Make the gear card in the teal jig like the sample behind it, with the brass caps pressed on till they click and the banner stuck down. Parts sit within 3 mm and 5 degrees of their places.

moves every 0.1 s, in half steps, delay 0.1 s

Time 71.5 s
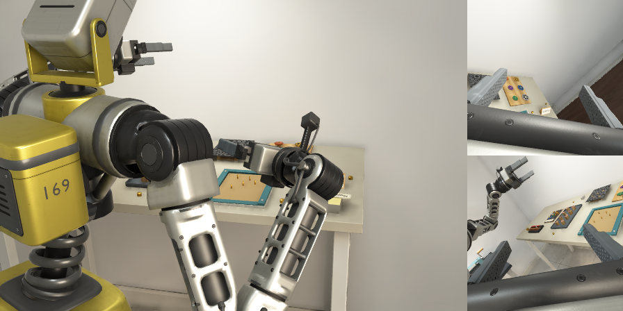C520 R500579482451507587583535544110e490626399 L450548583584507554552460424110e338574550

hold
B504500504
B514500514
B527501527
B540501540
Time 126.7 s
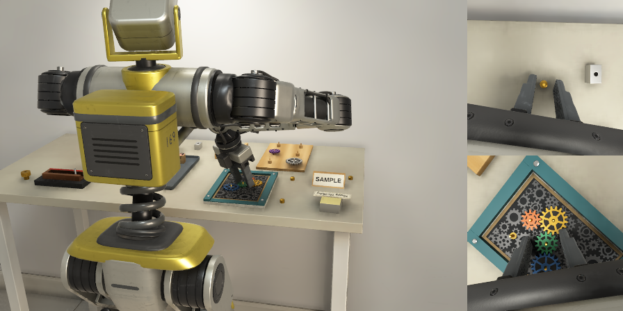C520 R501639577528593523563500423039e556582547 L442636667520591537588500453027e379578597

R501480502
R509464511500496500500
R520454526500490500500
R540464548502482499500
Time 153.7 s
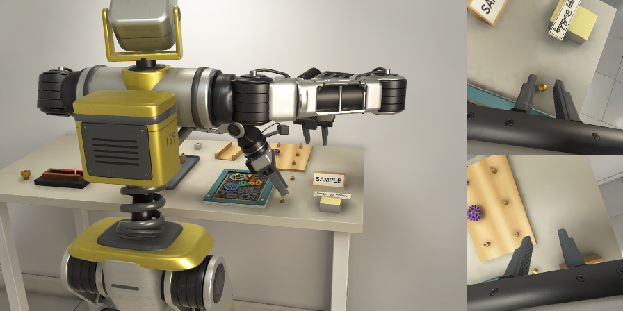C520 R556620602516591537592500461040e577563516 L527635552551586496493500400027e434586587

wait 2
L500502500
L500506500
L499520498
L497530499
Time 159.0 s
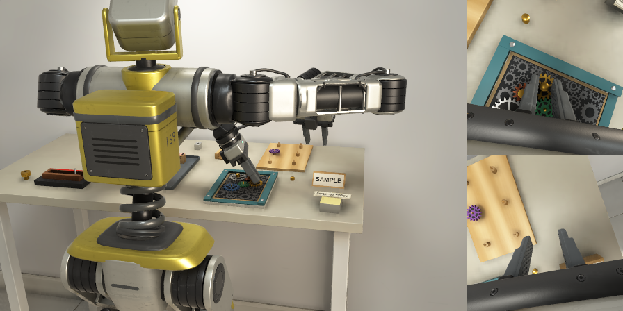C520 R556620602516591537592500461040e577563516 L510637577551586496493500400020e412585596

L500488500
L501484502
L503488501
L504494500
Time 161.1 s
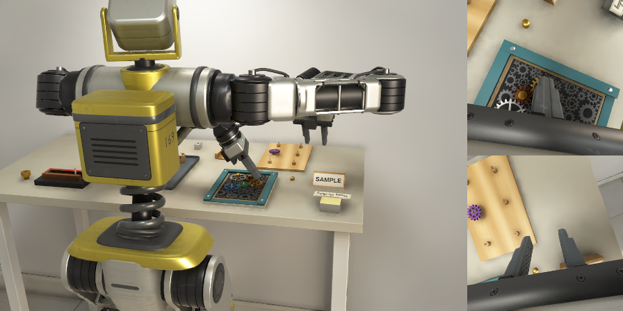C520 R555619602516591538592500461040e577563516 L511635577553585496493500400000e412585596

R493500495498500501500 L495486503499498503500
R480498486 L491476508500494500540
R455504471497500502500 L475460524501486502500
R434516458494498501500 L460444539501476502500
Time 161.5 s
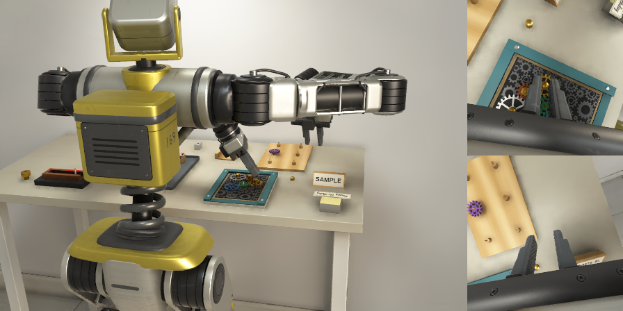C520 R552620600515592537592500461027e577563516 L509632578551586498497499400027e411583597

R429534454494498501500 L449440551499468503500
R436552459495498503500 L441450558500466504500
R460562475 L439470559500464504500
R482560490e496516509 L438488557499464503500
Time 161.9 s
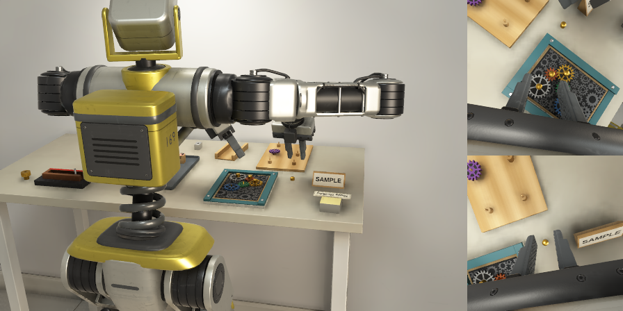C520 R538628591513593533593500463027e576566517 L497620590548587510520500402040e402576600

R495542496 L437498558498464504500
R500522500 L437500558498464504500
L438500557499464503500
L438502557499464505500
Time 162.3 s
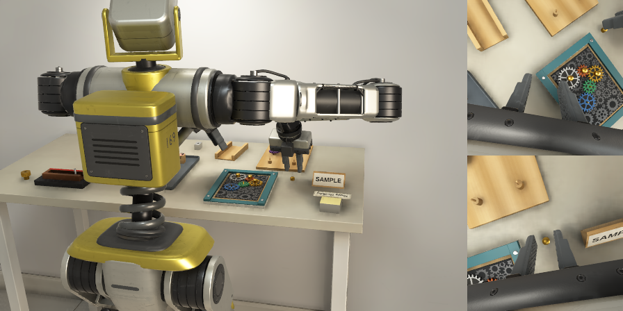C520 R537636590513593533593500463027e576568518 L483619602542588521546499411040e390574600

R500500500 L438502557498464504500
L437500558498464504500
L436502556498464504500
L437502555498464504500
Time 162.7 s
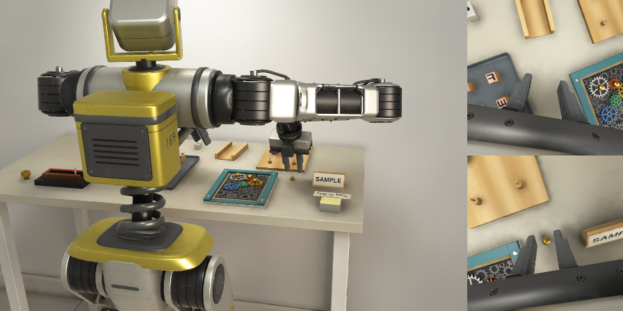C520 R537636590513593533593500463027e576569518 L469619614532590530568499427040e380573599

L437502555499464503500
L437500555499464503500
L440500552497464502500
L446500546497468502500
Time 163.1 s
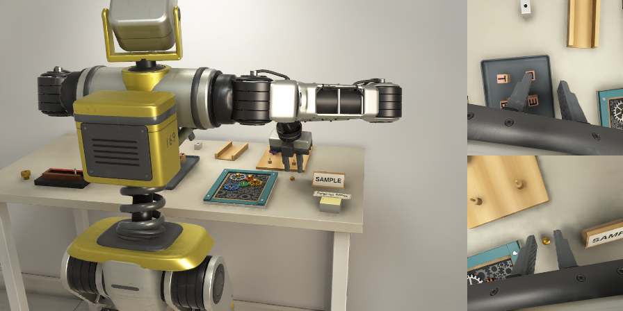C520 R537636590513593533593500463027e576569518 L455620626522591536586500448040e373572597

L461500532498478501500
L479500519500488500500
hold
L498500501
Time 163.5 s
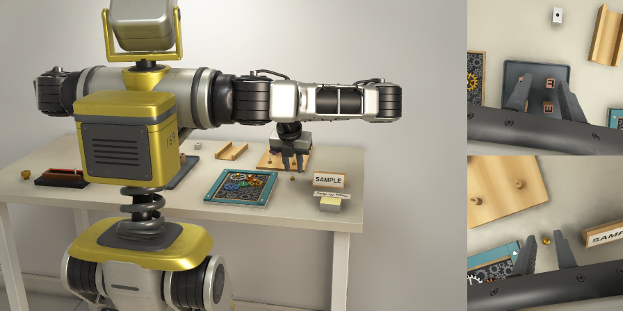C520 R537636590513593533593500463027e576569518 L448620632516591537592500461040e369572595

L500500500
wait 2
R498502501
R497504499
R497516499
R497528499
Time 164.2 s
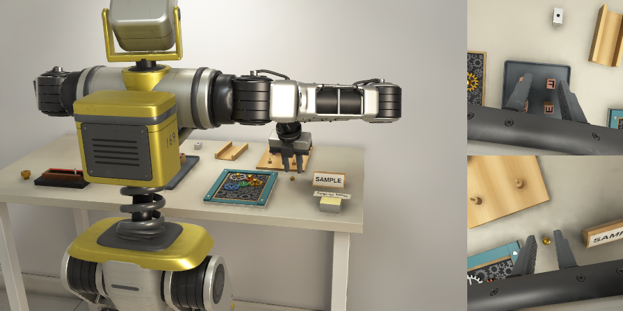C520 R537637590513593533593500463027e576569519 L448620632516591538592500461040e369572595

R498526501
R500518500
hold
R500504500
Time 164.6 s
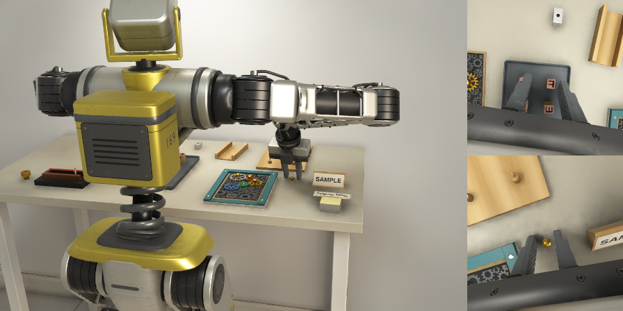C520 R537642590513593533593500463027e575571519 L448620632516591538592500461040e369572595

R500502500500500500473
hold
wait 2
R500498500
R500492500
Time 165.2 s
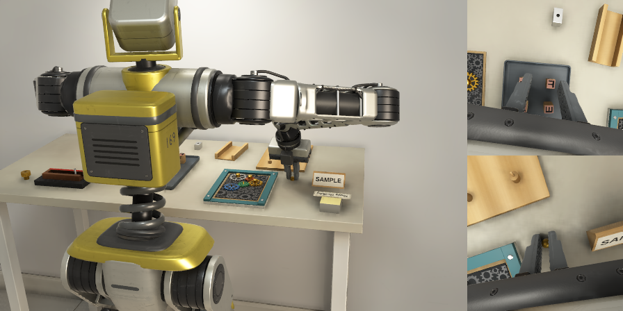C520 R537642590513593533593500463012e575571519 L448620632516591538592500461040e369572595

R500484500
R500466500
R496450500
R482452497
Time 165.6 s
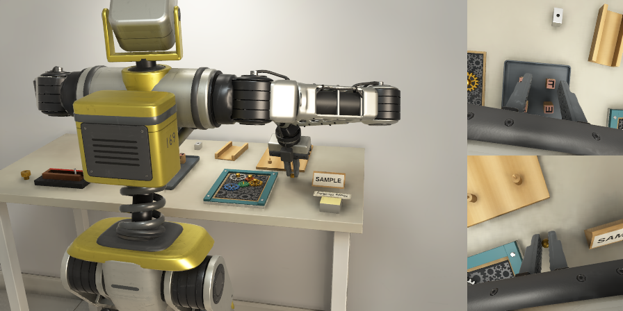C520 R537638590513593533593500463012e576570519 L448620632516591538592500461040e369572595

R462464494
R435480487
R416494480e479502554
R407500471e474510559
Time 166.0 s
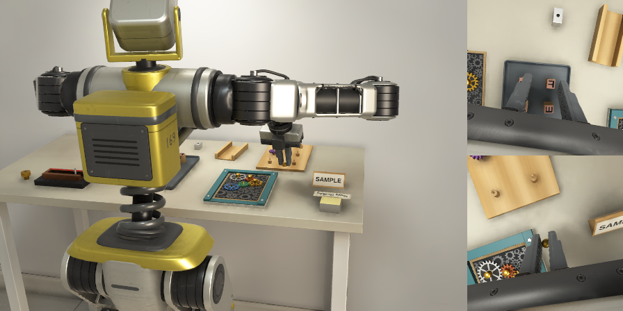C520 R528630588513593533593500463012e575568522 L448620632516591538592500461040e369572595

R407500464e468518560
R413502458e464522558
R420506459e463520556
R441518467
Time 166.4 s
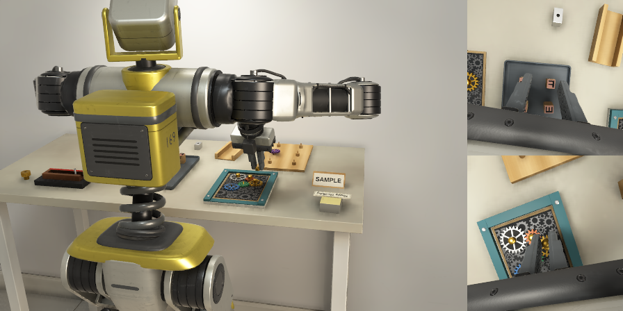C520 R509630581513593533593500463012e568571535 L448620632516591538592500461040e369572595

R464526477
R483522487
R495516496
hold
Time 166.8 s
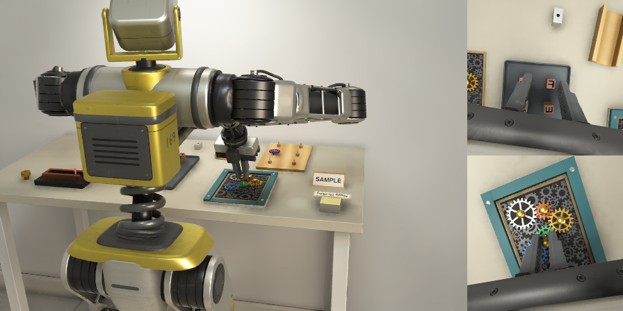C520 R500634575513593533593500463012e563576542 L448620632516591538592500461040e369572595

R500502500
hold
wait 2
R500500504
R501500506
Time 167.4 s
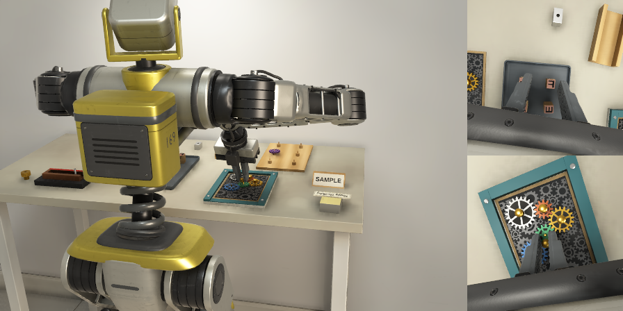C520 R500635575513593533593500463012e563577541 L448620632516591538592500461040e369572595

R502500508
R504500507
R504500507
R504500507
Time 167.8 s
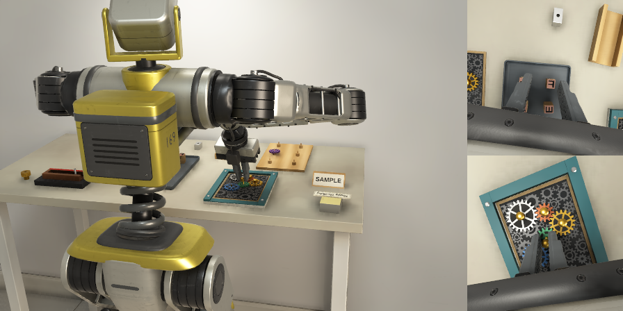C520 R500635576513593533593500463012e563576541 L448620632516591538592500461040e369572595

R503502505
R502504503
R500506500
R500508500
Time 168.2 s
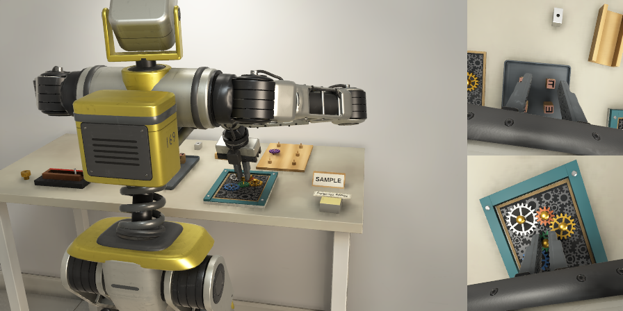C520 R501636578513593533593500463012e563576541 L448620632516591538592500461040e369572595

R500508500
R500508500
hold
hold
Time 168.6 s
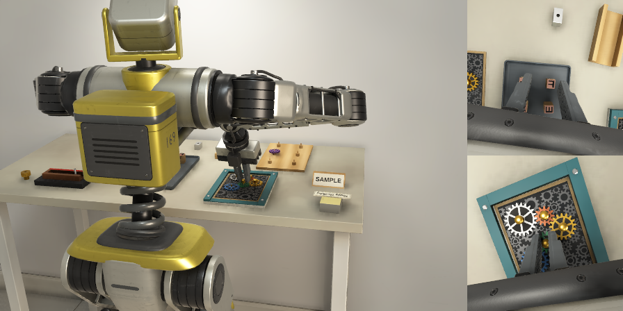C520 R501637578513593533593500463012e563577541 L448620632516591538592500461040e369572595

hold
R500500500500500500510
R500500500500500500508
hold
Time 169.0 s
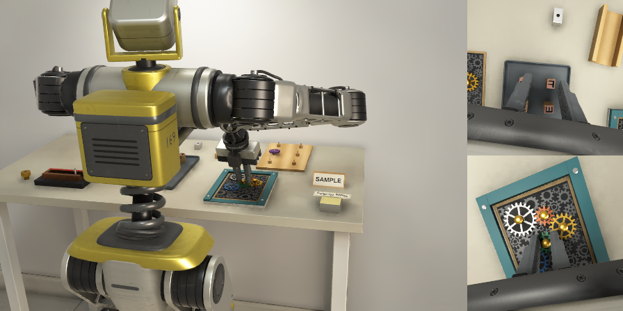C520 R501637578513593533593500463022e563577541 L448620632516591538592500461040e369572595

hold
R500496500
R500488500
R500486500
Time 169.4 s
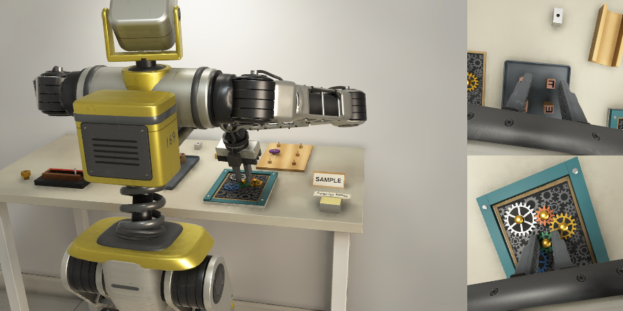C520 R501637578513593533593500463020e563577541 L448620632516591538592500461040e369572595

R499490503
R499494503
hold
hold
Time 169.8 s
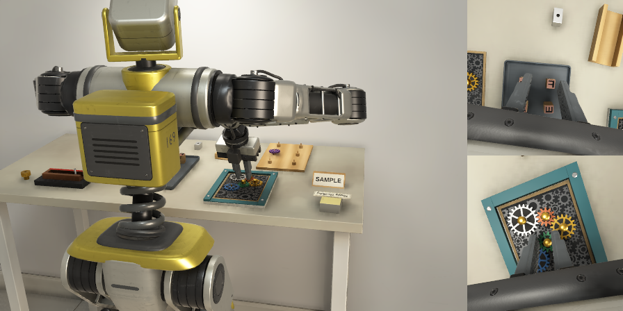C520 R501635578513593533593500463020e563576541 L448620632516591538592500461040e369572595

R502500499500500500480
hold
hold
hold
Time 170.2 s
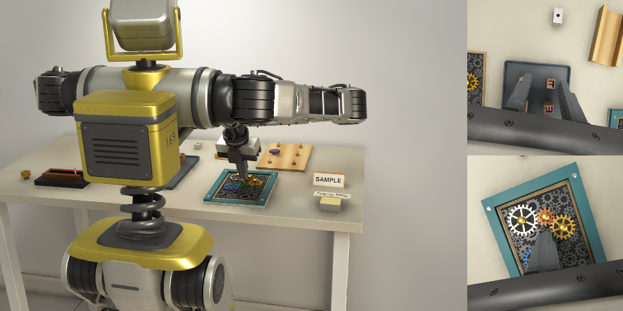C520 R501635578513593533593500463000e563576541 L448620632516591538592500461040e369572595

hold
R500504500
R500510500
R500516500
R500522500
R501530502
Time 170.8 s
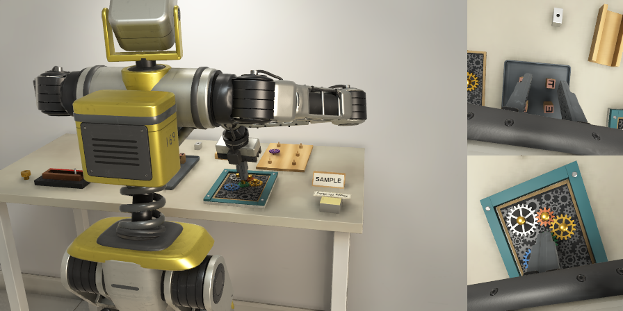C520 R501636578513593534593500463000e563577541 L448620632516591538592500461040e369571595

R501534502
hold
hold
hold
hold
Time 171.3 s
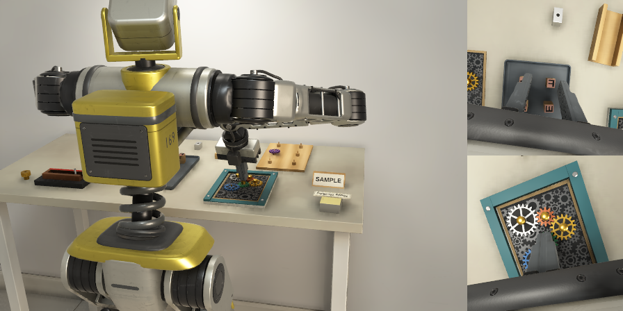C520 R501636578514593535593500463000e563577541 L448620632516591538592500461040e369572595

R500514500
R500496500
R494486501498498501500
R484476505500494500527
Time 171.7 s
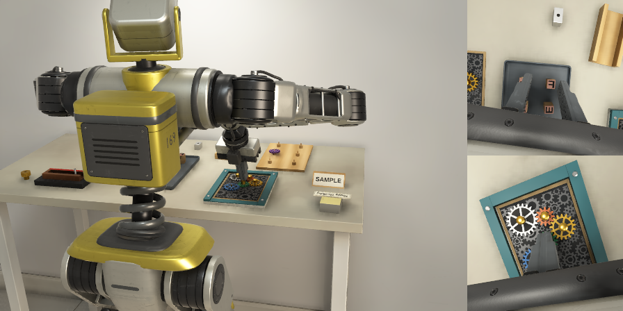C520 R501635578513593533593500463000e563577541 L448620632516591537592500461040e369572595

R456466512500484500500e474480538
R429462521500474500500e457476558
R408472521500468500500
R399488517500464500500
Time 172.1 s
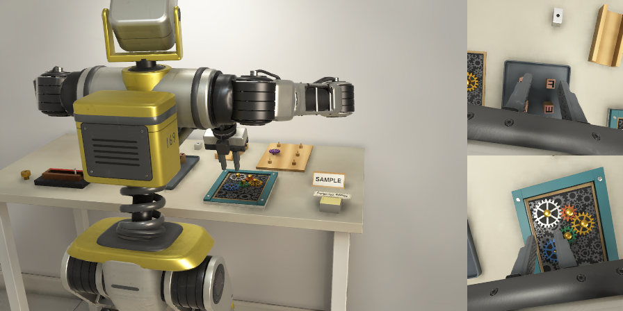C520 R489628581509593535597500477027e557573549 L448620632516591538592500461040e369572595

R393498512500462500500
R393500507500462500500
R395500499501462502500
R395500492501462502500
